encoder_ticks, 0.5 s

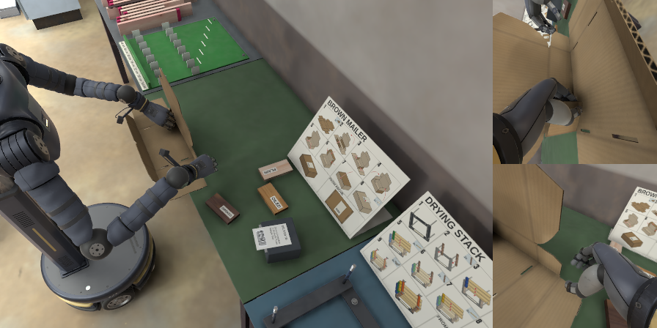R joints 9 36 -6 104 58 -58 6, 541 -248 863, 9 43 -90, 97 18 18, 36, tips 15 21 124, 21 72 126, 4 73 125, -12 73 121, -28 75 109. L joints 27 29 -50 108 25 -56 -22, 523 60 819, 48 15 -86, -36 93 -4, 0, tips 19 -44 122, 20 -56 126, 5 -50 124, -12 -49 120, -24 -48 108. Torso joints 698. Base. Camera 301 -1047 1933, 29 54 -79, 88 -48 0
2154,2463,1981,3226,2712,1392,2117,36,15,21,124,21,72,126,4,73,125,-12,73,121,-28,75,109,2356,2381,1479,3279,2329,1412,1798,0,19,-44,122,20,-56,126,5,-50,124,-12,-49,120,-24,-48,108,698,0,0,2048

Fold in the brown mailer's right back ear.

2182,2428,1938,3206,2681,1395,2121,31,15,25,124,21,69,125,4,71,125,-12,71,121,-28,73,109,2356,2376,1469,3242,2341,1424,1785,0,21,-79,100,20,-31,114,5,-41,118,-12,-48,119,-27,-49,109,697,0,0,2048
